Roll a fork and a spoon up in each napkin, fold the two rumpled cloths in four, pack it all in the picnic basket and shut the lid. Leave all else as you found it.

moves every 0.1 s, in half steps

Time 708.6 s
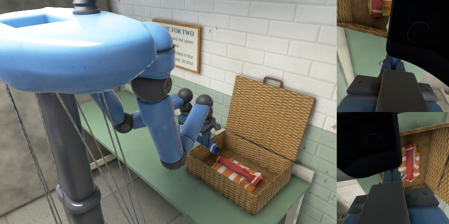C528 R543686519510599509573486567007e500652447 L523687542510599509427513433015e444650511

B501495500
B501497500
B500498500
hold
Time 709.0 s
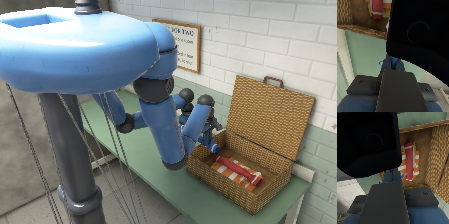C528 R544686518510599509573486567007e502652446 L524687541510599509427513433015e445650510

B500499500
B500498500
B500497500
B501496500
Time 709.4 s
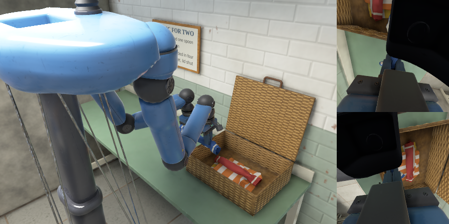C528 R544686518510599509573486567007e502652446 L524687540510599509427513433015e446650509

B501495500
B501494500
B501494500
B501493500
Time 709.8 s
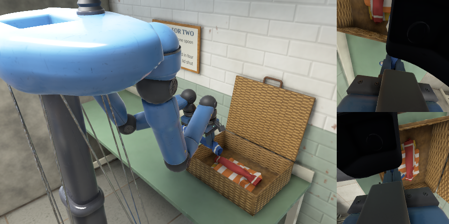C528 R547686516510599509573486567007e504652444 L526687539510599509427513433015e448650508

B502492500
B502490500
B502490500
B501490500
